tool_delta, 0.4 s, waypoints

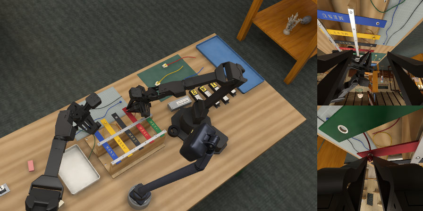R 78 1411 957, -67 74 -6, 22 12 -97, 11. L -65 1309 819, 45 78 43, -69 -1 73, 66. Camera 2343, 13 81 57, 99 -15 0

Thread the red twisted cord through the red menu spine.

R501495500502500501515 L500500500
